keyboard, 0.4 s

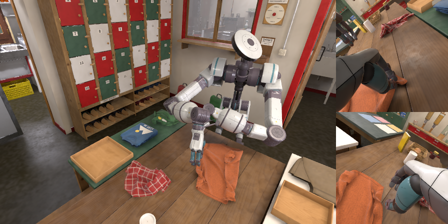R 186 762 776, 13 99 -6, -44 1 -90, 39, tips 22 28 153, 30 87 155, 6 88 155. L 220 870 1055, 1 100 0, 50 0 86, 0, tips 21 -47 154, 31 -63 155, 7 -62 153. Base. Camera 902, 1 51 86, 100 -2 0

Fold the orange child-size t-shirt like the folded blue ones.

R> d11 f16 s17 k1 e2 l2
